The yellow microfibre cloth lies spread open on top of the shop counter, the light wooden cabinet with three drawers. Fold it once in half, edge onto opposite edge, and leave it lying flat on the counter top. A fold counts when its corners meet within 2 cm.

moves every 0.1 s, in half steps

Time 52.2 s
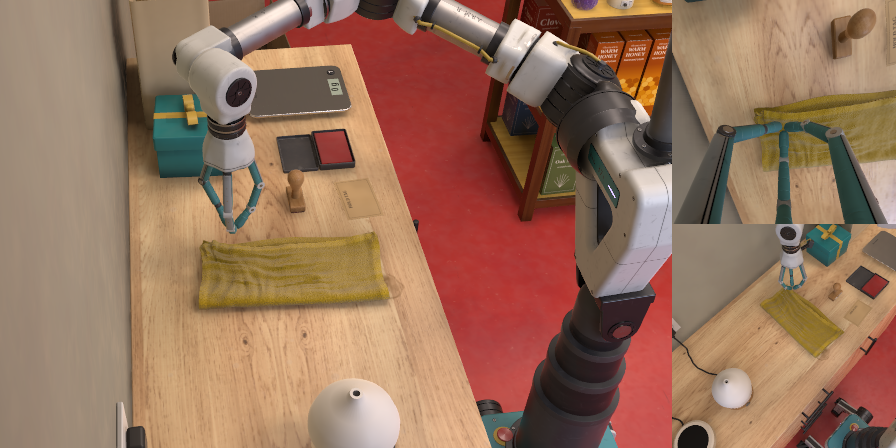C543 R466764527501600500586499450003t500490700i506503700m494503700e527683592

R445538503t500505500m504498500
R454542503t500506500i497499499
R463542503501502502500t500505498i492496497m507496497
R475538505t500506497i492495496m509495496
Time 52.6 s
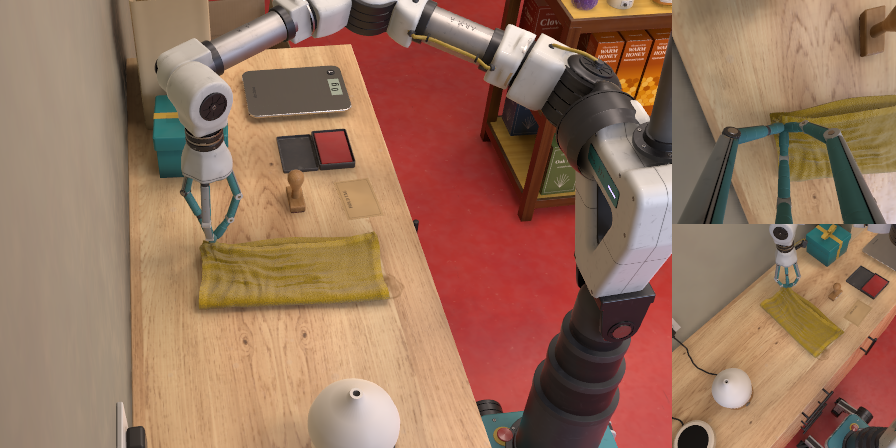C543 R458771527501600500586500449000t500494700i505503701m495503701e523688587

R483530507t500505498
R488524507
R489520509
R490516506
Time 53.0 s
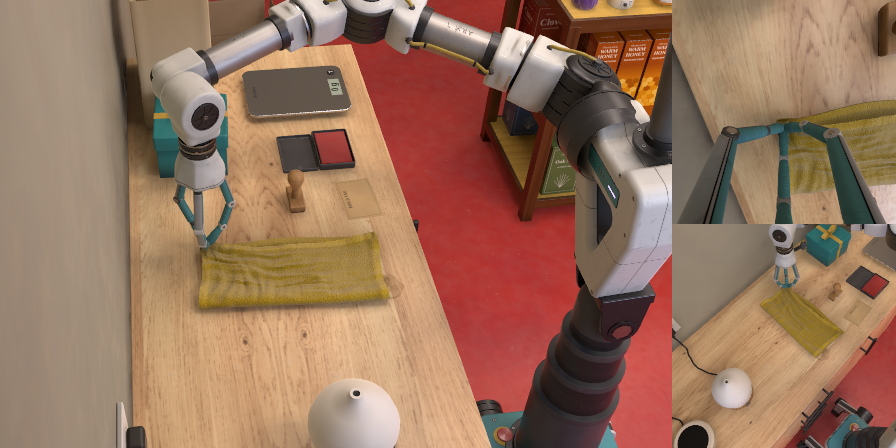C543 R455776529500600500586500448000t500494700i504502700m495502700e522691586

R492514507t500507497i488493496m511494496
Rt500511495i483491493m516491493
Rt500512495i482490492m517490492
hold
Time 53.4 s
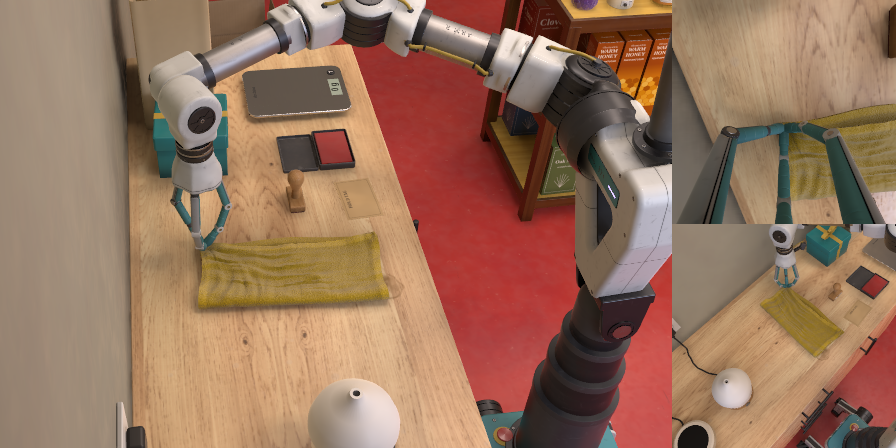C543 R453778530500600500586500448000t500495699i504502701m495502700e522692586

R502500499
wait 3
R502500499
R502502499
hold
R502500499
R503486498
R508470498
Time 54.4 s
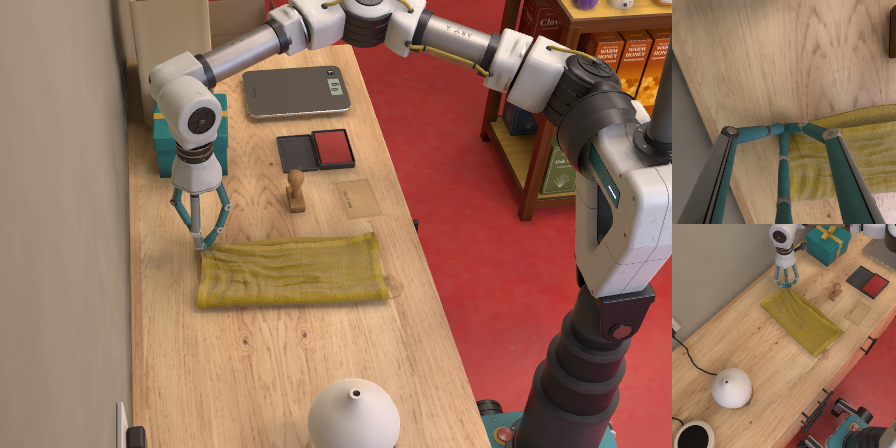C543 R453778530500600500586500448000t500495699i503503700m496502700e522692586

R523450496
R543438495
R564438492t500512496
R575448490
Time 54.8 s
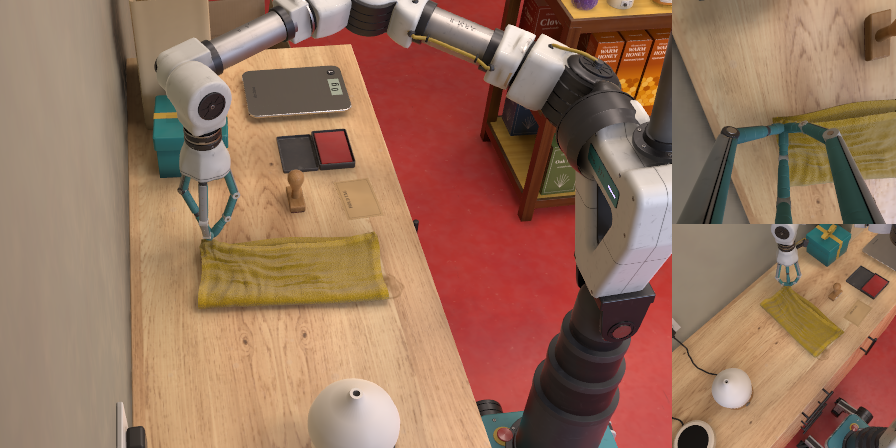C543 R457771529500600500586500448000t500495699i504502701m495502700e524687589

R571462492e524470535
R556472494i484491492
R536482494
R519490496499500498500
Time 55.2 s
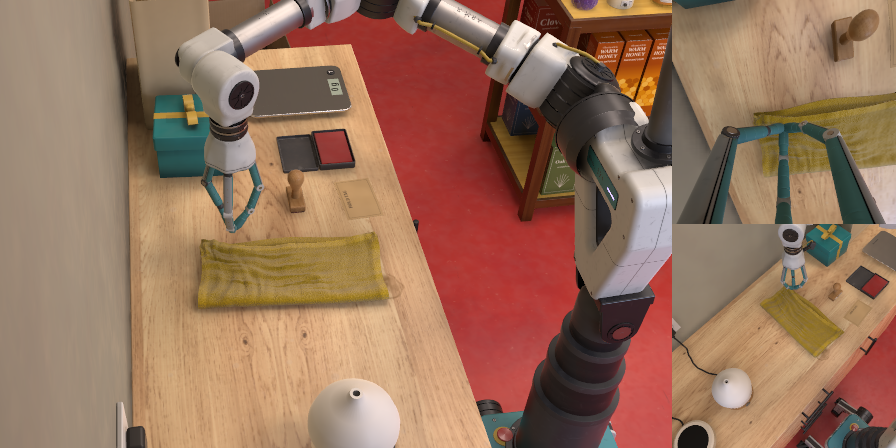C543 R468765528499600501586501448000t500495699i504502700m495502700e528683594

Rt500505499i493496497m508496497
Rt500504499i494496497m507496497
hold
Rt500505498
R511498499
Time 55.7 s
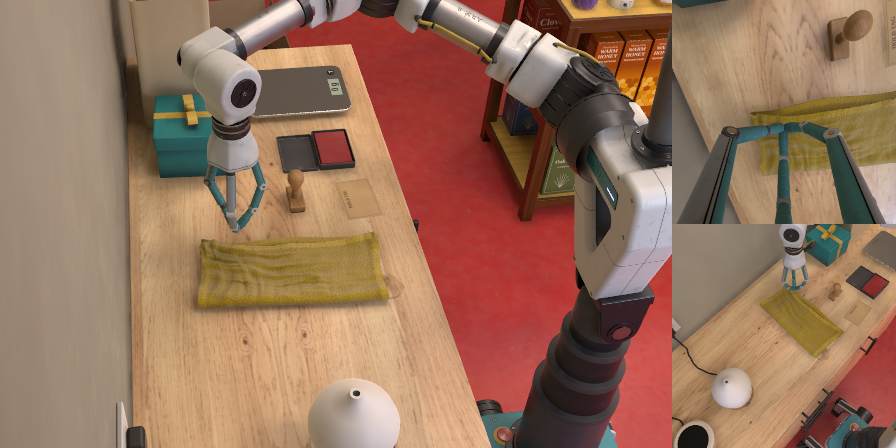C543 R469765528500600500586500448000t500494700i505503701m495502700e528683595

R526500502
R549502505
R574504509
R596506513m507496497
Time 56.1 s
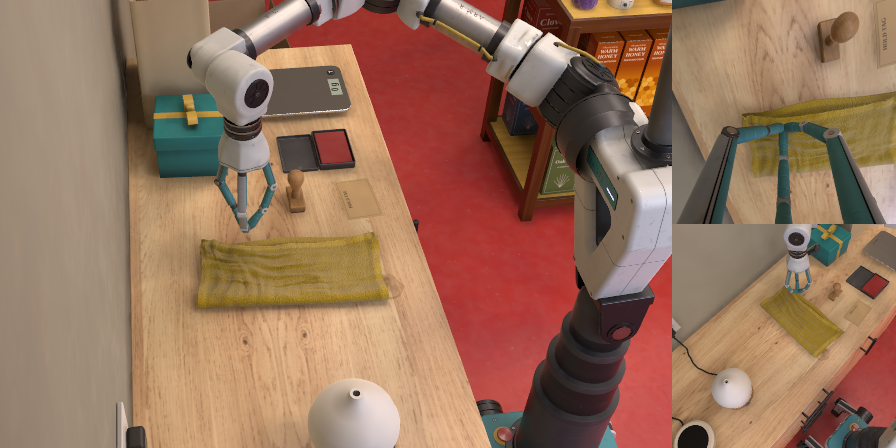C543 R473765529500600500586500448000t500494700i504503701m495502700e530682599

R613508515
R625508515t500504498
R631508517e545498564
R633508517
